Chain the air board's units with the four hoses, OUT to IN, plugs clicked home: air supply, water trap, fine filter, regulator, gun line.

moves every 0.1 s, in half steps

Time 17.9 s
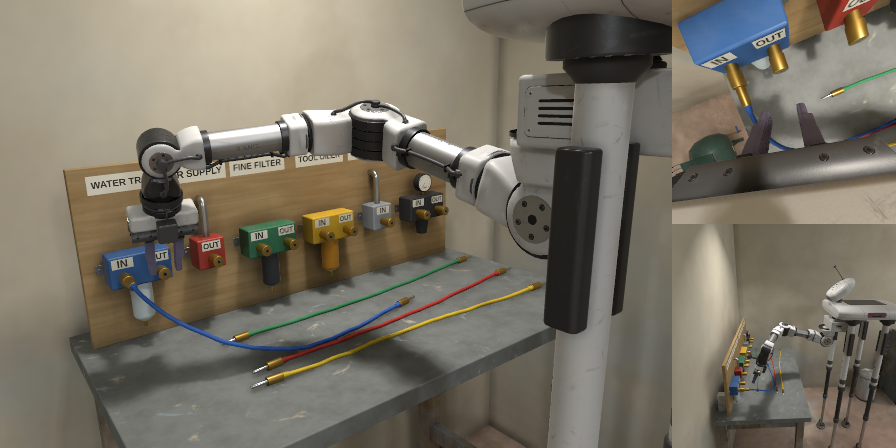C514 R422575488484594532591501542034e516518490

R604526550498534499500
R607528549498534499500e574502548
R606528551501534498500
R604528550501532498500
R603526549501532498500
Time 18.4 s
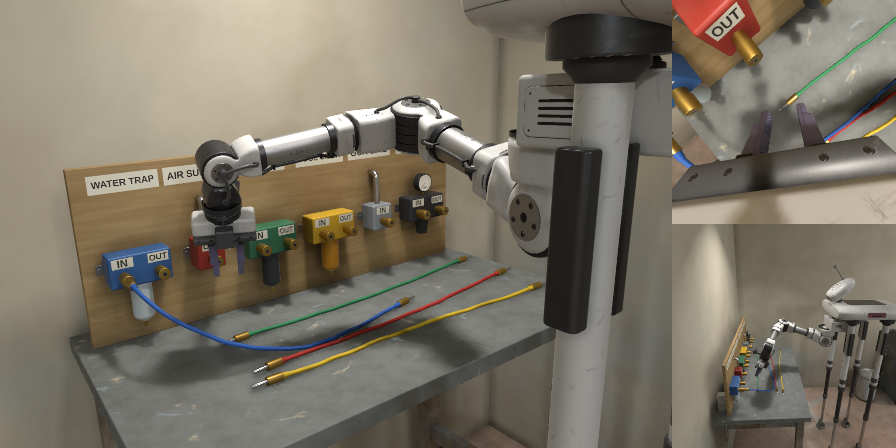C514 R448582500494593535599500515034e536517502

R604526547498534499500
R604526547498534499500
R606528548500532500500
R604526547501532498500
R603526549501532498500
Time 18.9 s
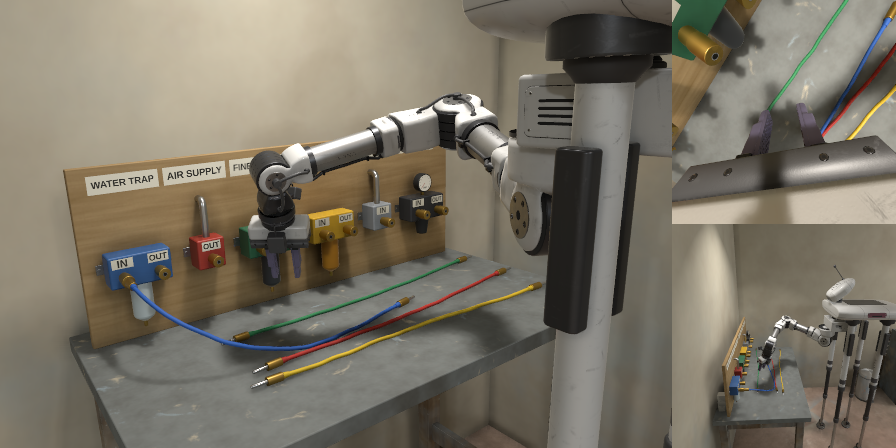C514 R474589512504593535599501486034e556517508

R603526549498534499500
R604528547498534499500
R604526547500532500500
R602526546501532498497
R604526547501532498500
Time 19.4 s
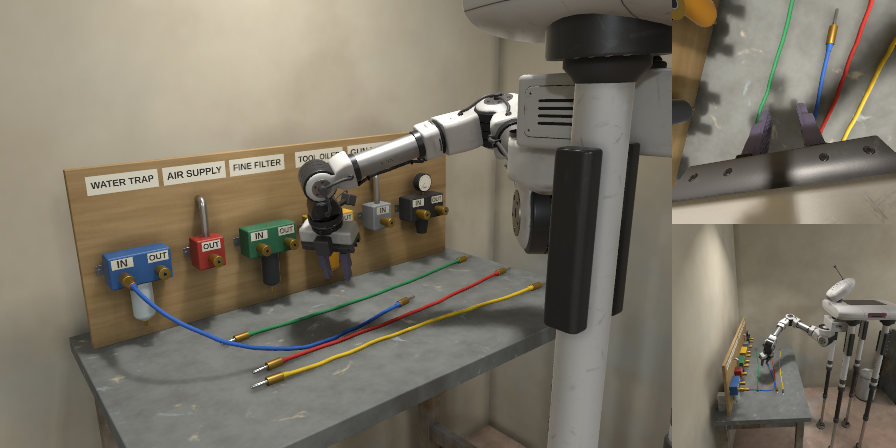C514 R498595523513593533592501462034e577518509

R602526546501532498500
R602526546500532500500
R599526544500532500500
R588522538500528497500
R567516530501522498500
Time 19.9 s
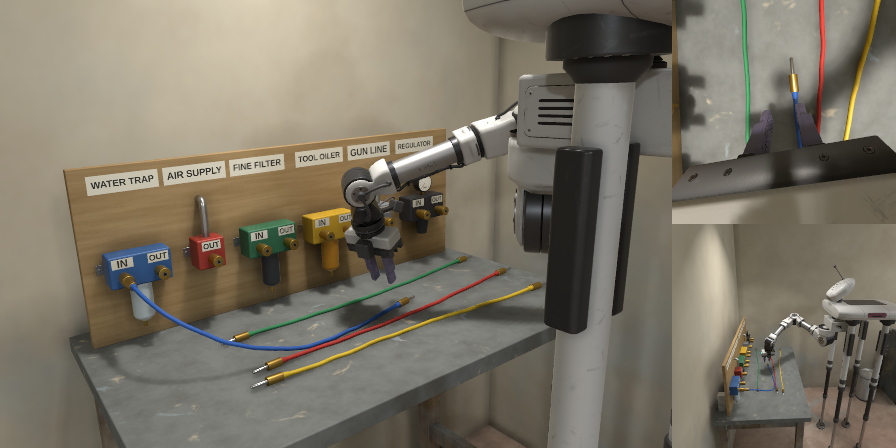C514 R524602535523593528577500437031e595519506

R539510518500512500500
hold
hold
hold
hold
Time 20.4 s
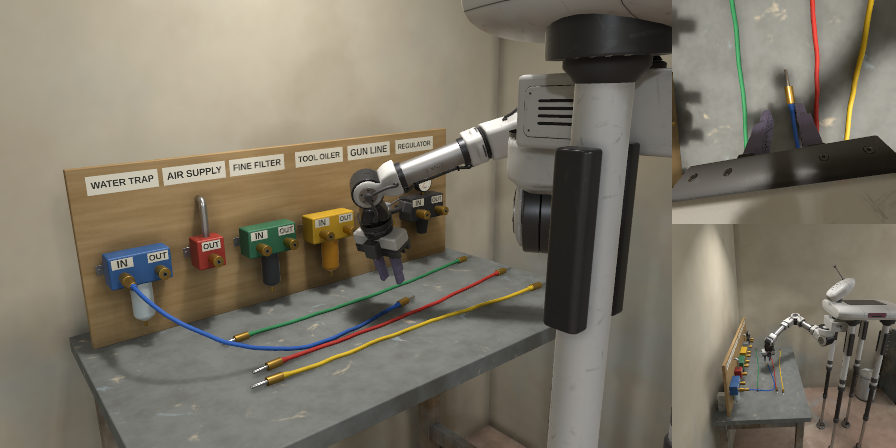C514 R528603536524593527575500434031e598520505

R509528501501504498500
R519554501501508498500
R522566503498508499500
R518556506
R514544508500502500500
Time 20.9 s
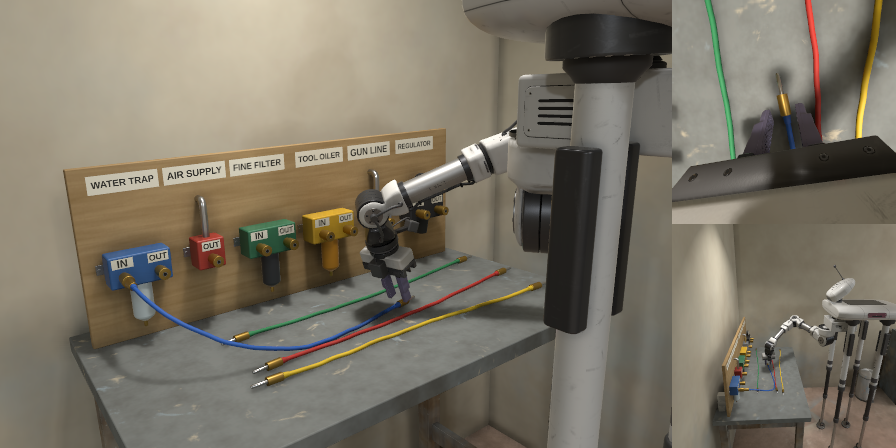C514 R532615537526593525572499431031e598525506

R510534507
hold
R502506501
hold
R500500500500500500469
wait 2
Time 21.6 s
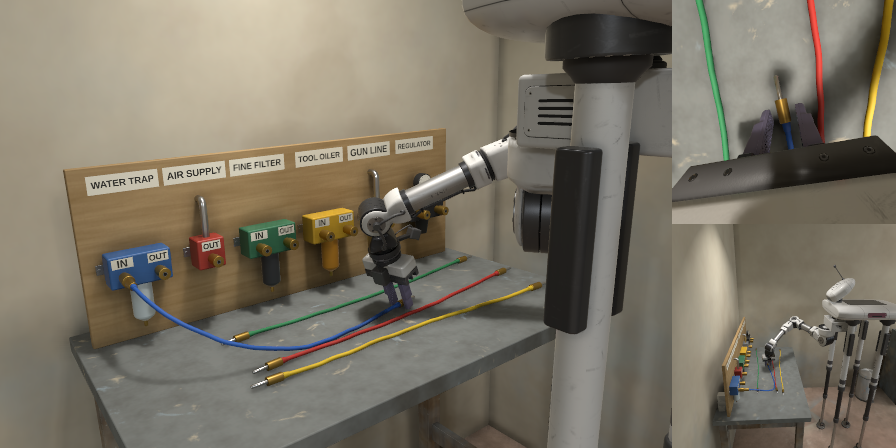C514 R533618538526593526572500430031e598528507

hold
hold
hold
hold
hold
R493472495500492500500
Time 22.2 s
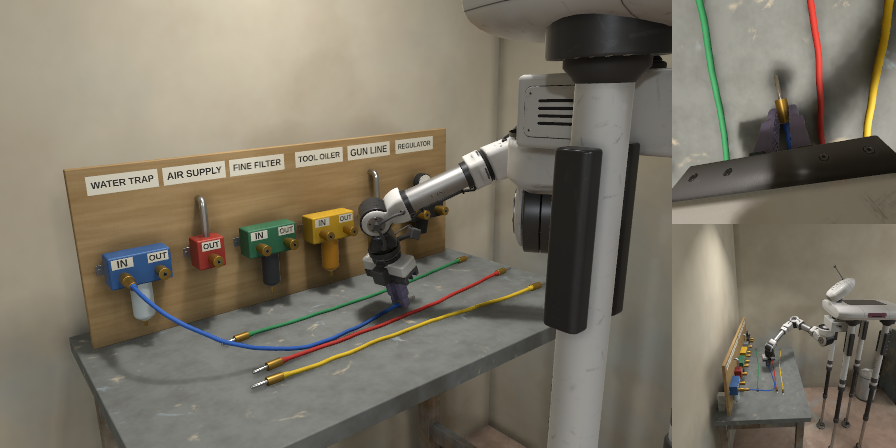C514 R533618538526593526572499431014e598528507

R484442488500484500500
R468424480500474500500
R455426473500468500500
R439440469500464500500
R427454465500462500500
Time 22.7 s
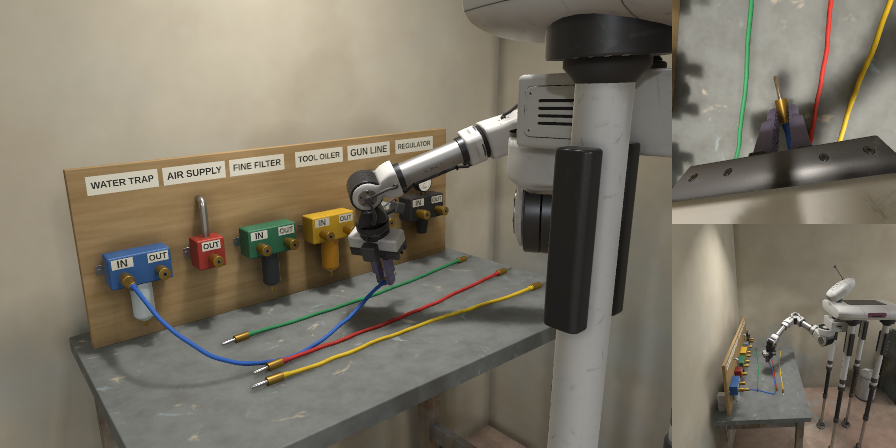C514 R522601532518593532587500451014e597518505

R419470462499462502500
R417476461497460500500
R415480461497460500500
R415480461500460500500
R415480461500462500500
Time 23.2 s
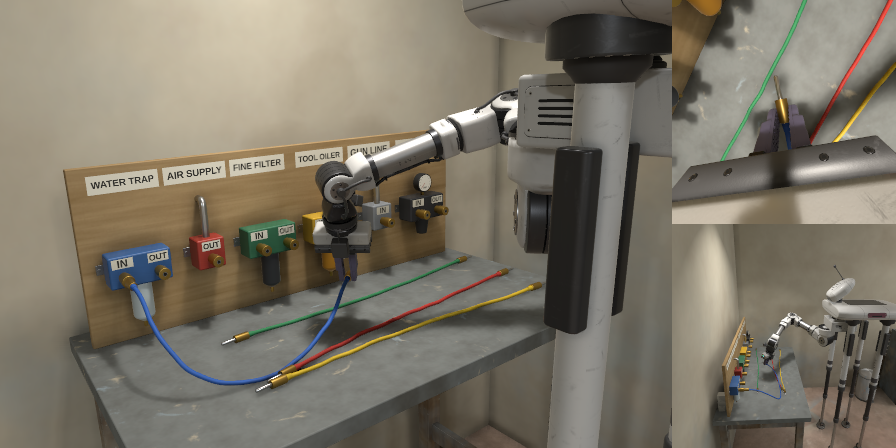C514 R501595522507593536599499483014e584516507

R416480460499462502500
R416480460499460502500
R416480460499460502500
R415480461500460500500
R415480461500462500500
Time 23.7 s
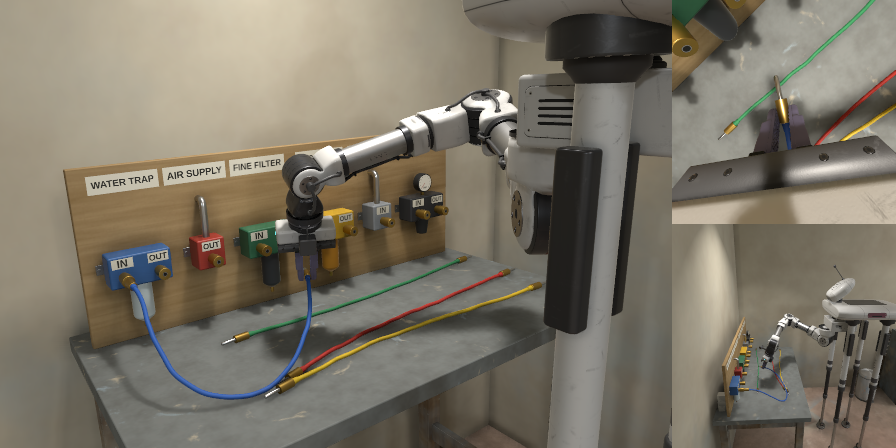C514 R480590512495593535598499518014e570516508

R416480460499460502500
R417478458499460502500
R416480460499460502500
R415480461500462500500
R415482474500468500500
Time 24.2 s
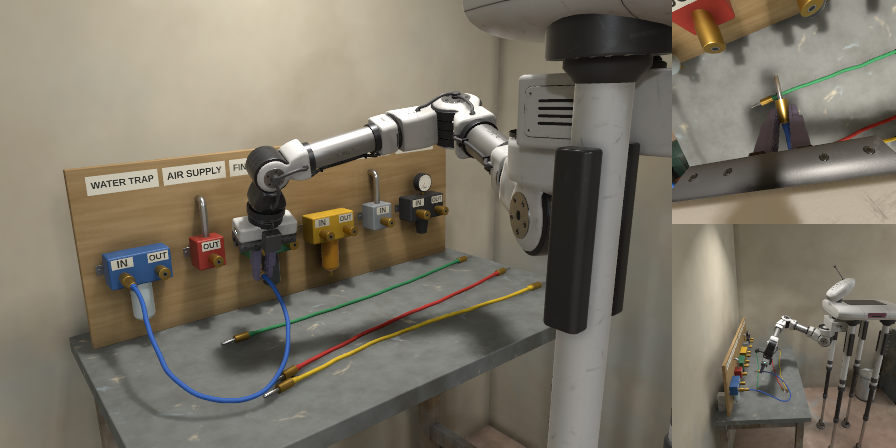C514 R458585502483594531587499549014e555516507

R418482491502474501500
R433488511500484503500
R451494524499492502500
R473498520
hold
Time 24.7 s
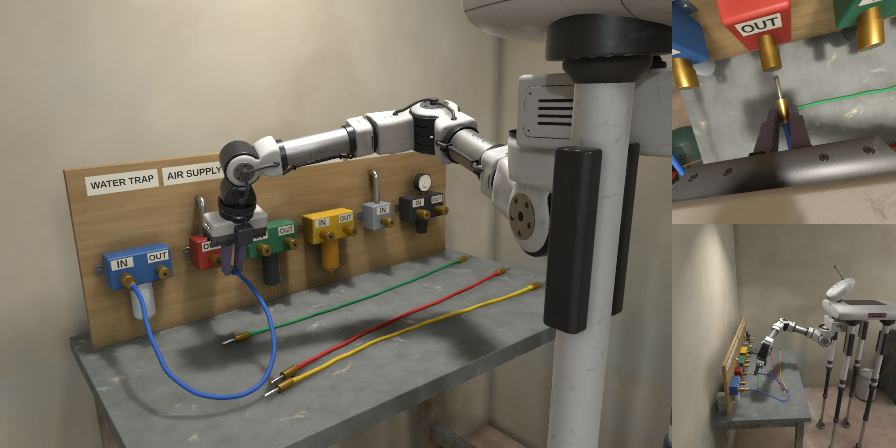C514 R445583505480594529582500558014e545519505

hold
hold
hold
hold
hold
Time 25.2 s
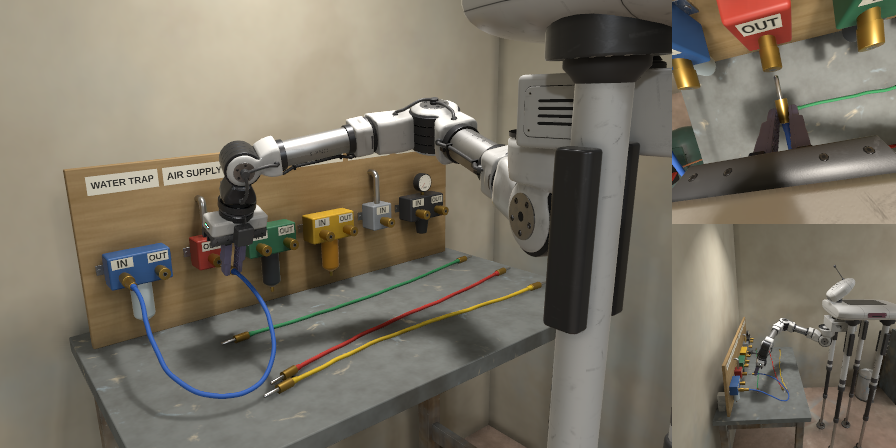C514 R445583505480594529582500558014e545519505

R498496503502500501500
R494494505503502502500
R493494507
R491498509
R492500511
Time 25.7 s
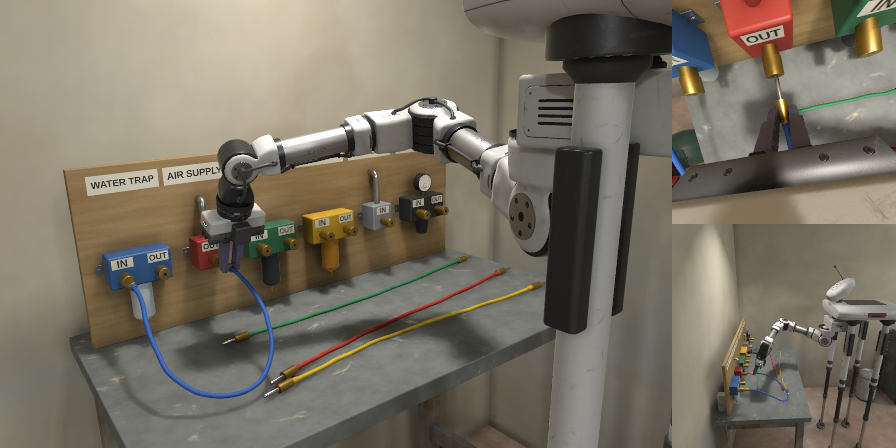C514 R444582506479593531582500557014e544518505

R490500515
R487500518503500500500
R485500521
R484500523
R484500523
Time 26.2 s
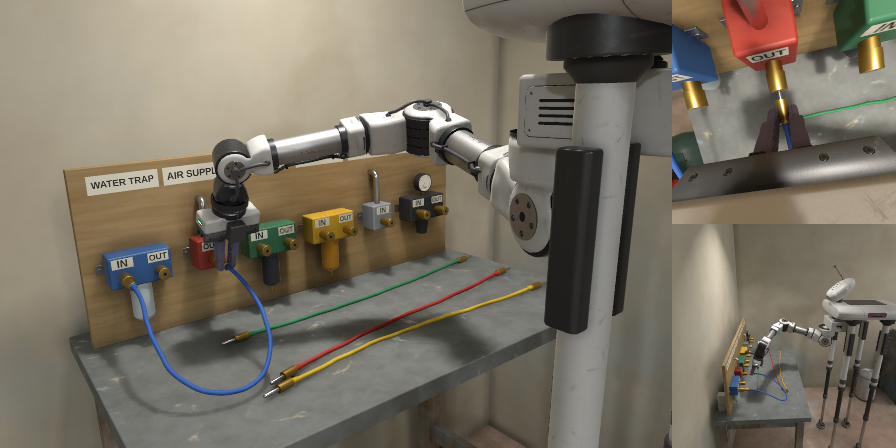C514 R441582510480593531582499557014e542519504

R484500523
R483502524
R484502523
R485502521
R483502524
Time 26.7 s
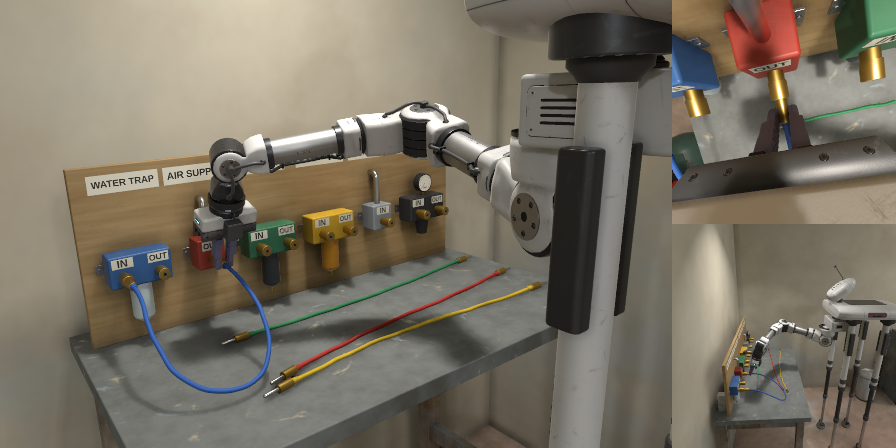C514 R440582512481594530582498557014e540520504

R479504529
hold
hold
hold
R491502513
R499500502
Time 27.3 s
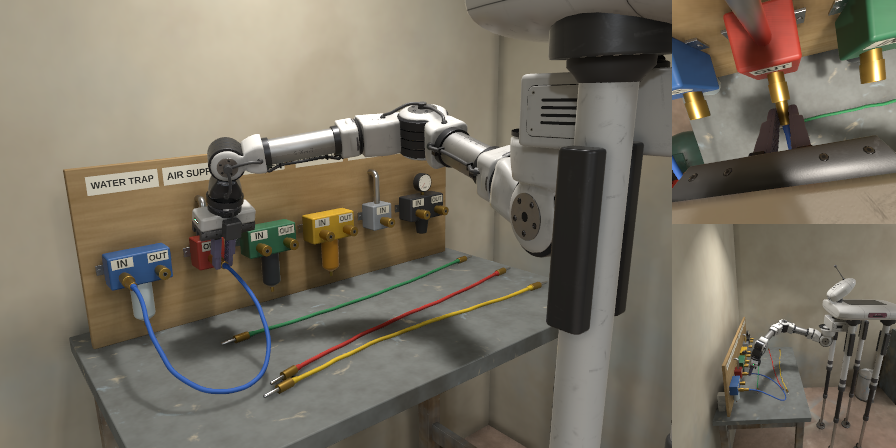C514 R439582513482594529582498557014e539521504

R500500500
hold
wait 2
R500500500
hold
R501500498
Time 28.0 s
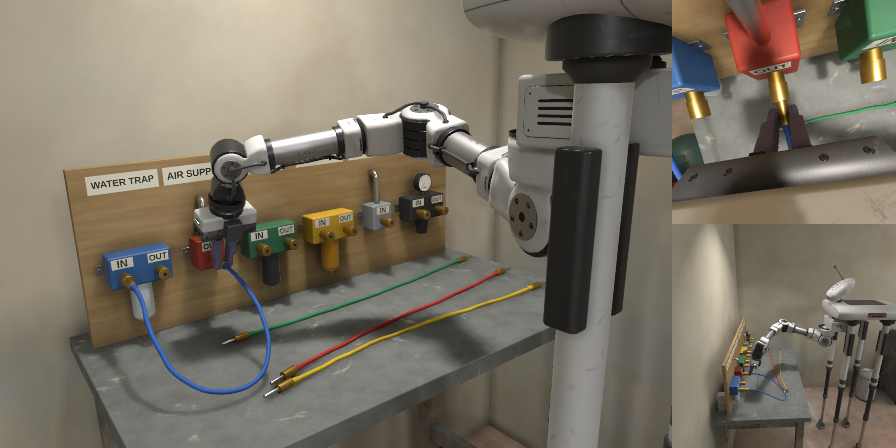C514 R439582513480593531582499557014e540520504

hold
hold
R501500498502498501520
hold
hold
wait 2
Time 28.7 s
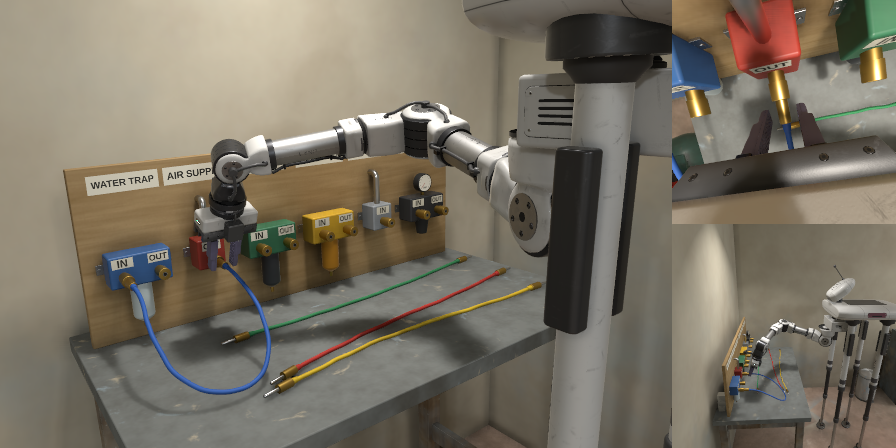C514 R440582512479593531582499557034e541520504

hold
hold
hold
R514474480500498500500
R528450464500494500500
R542450451502482501500
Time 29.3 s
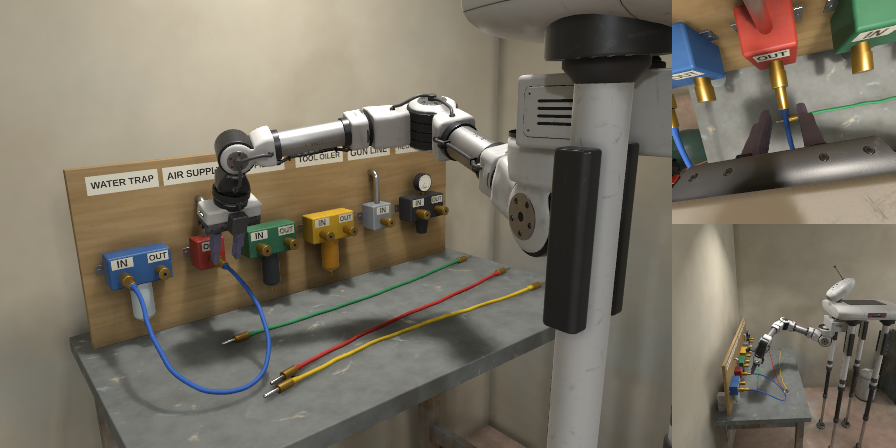C514 R443576508478592531580499560034e544517504

R548474453502470501503
R547500458500462503500
R544514465500460503500
R542520469500460503500
R539522469500462503500
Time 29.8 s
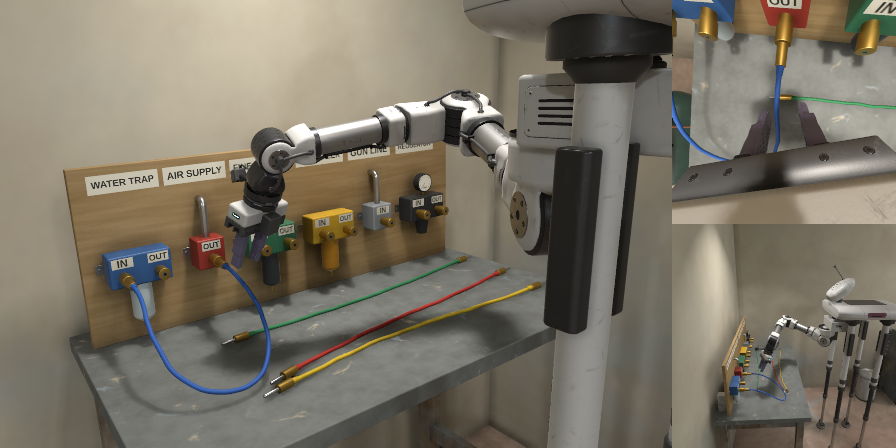C514 R455577498467591524557499582037e559516508

R539522469499462502500
R539522469500460503500
R539520469500460503500
R540522467500460503504
R542522469500462503500
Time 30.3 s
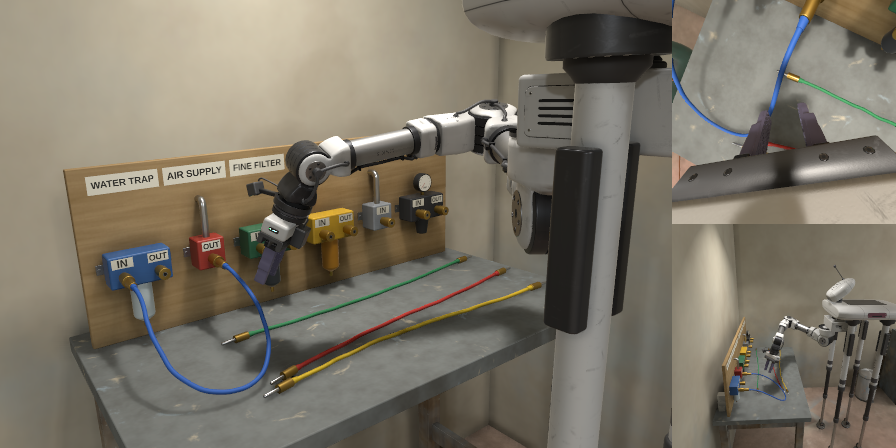C514 R463582491459590513529499596037e573521510

R542522469500462503505
R542522469499460502500
R542522469499460502500
R542522469498460503500
R542520469499462504500
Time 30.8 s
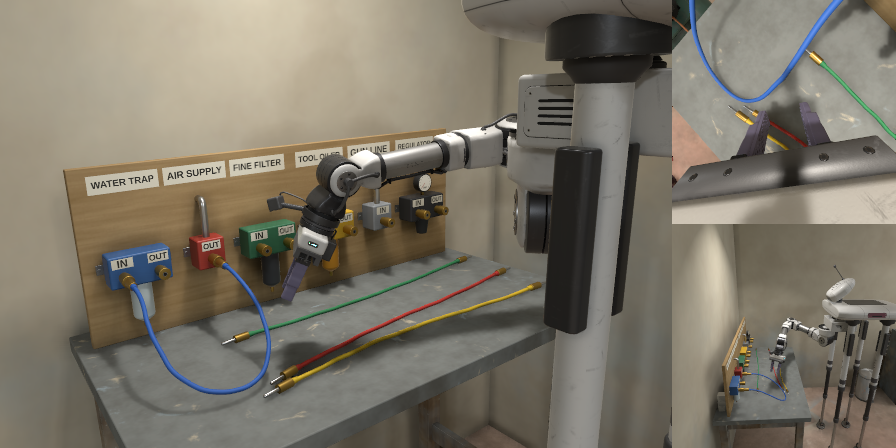C514 R474588483456590498495499600042e586528510

R542522469498462503503
R540524467499460502500
R537532465499460502500
R531542463498462503500
R512554467499474502500
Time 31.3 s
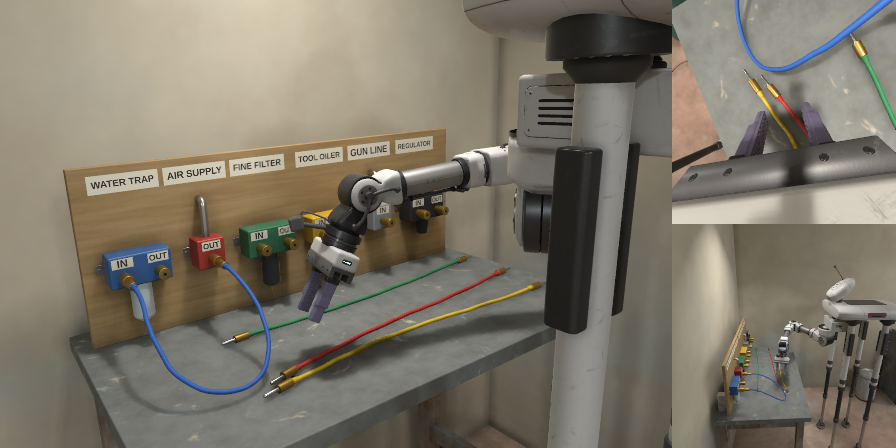C514 R484597474457588481459500591045e596536508

R493556475499486502500
R488540486500494500500
hold
hold
hold
hold
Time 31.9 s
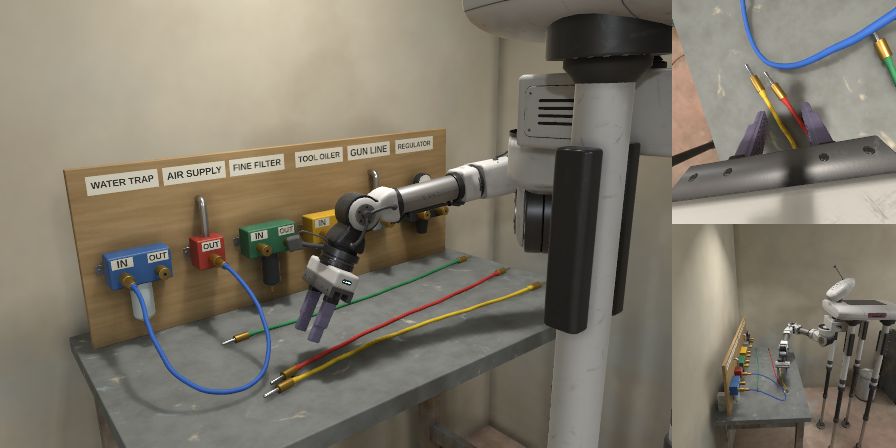C514 R483603471458588479456500590045e593541509

R496506499500490500476
R491514496499478502500
R486520492498468503500
R485522494498464503500
R484526491499466502500
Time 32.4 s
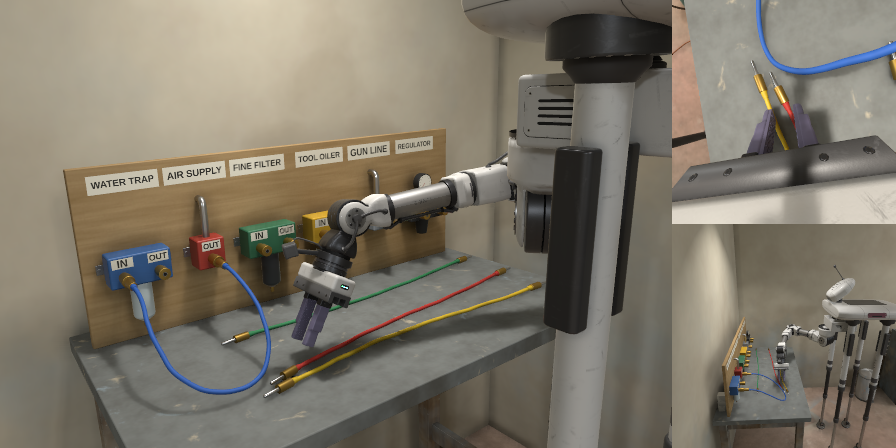C514 R480606470461587470439500579021e589545510

R484528491499468502500
R484530488499476502500
R485530490499484502500
R489528487500492500500
R491526489
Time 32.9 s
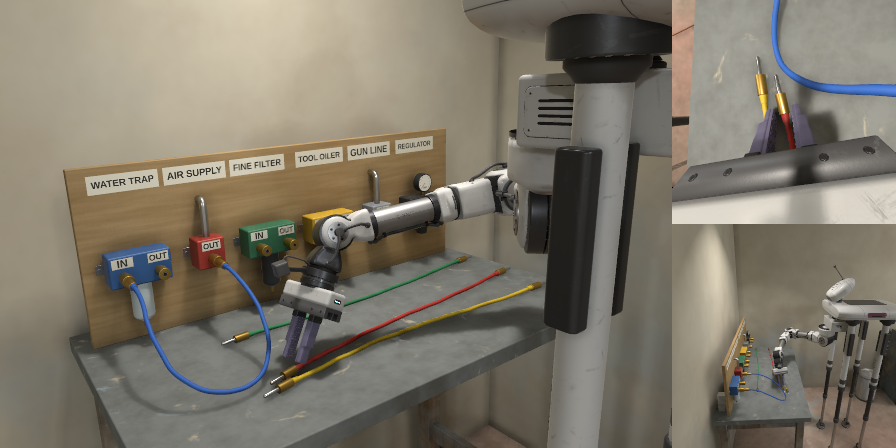C514 R476614468467587463426500567021e583551511

R493524490
R491520491
R495512494
hold
hold
